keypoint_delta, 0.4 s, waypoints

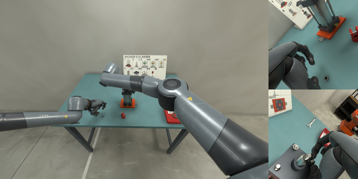R -24 476 498, 0 100 0, 100 0 9, 5, tips 13 29 107, 25 56 110, 6 45 63, -13 42 57. L -241 574 406, 0 100 0, -36 0 -93, 16, tips 17 -24 108, 26 -69 109, 6 -44 75, -13 -40 67. Base. Head 0 42. Camera 639, 0 67 74, 100 0 0

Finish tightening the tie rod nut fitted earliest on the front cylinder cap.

R501500501495501486505501511t504497500i501511499m500498509r500498507 L500500500t500500500i500500500m500500500r500500500 B500500500 E500500
